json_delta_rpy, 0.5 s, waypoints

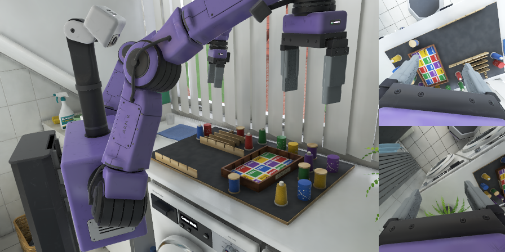R 404 -410 494, 0 0 -100, 0 100 0, 94. L 501 237 387, -15 0 -99, 16 99 -3, 94. Base. Camera 56 -833 622, 28 90 -33, 94 -32 -7

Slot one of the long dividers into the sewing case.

{"right": {"position": {"x": -0.1, "y": 0.2, "z": 0.2}, "rotation": {"roll": -0.1, "pitch": 0.0, "yaw": 0.0}}, "left": {"position": {"x": -51.3, "y": 131.9, "z": -172.5}, "rotation": {"roll": -4.3, "pitch": -1.4, "yaw": -37.3}}}
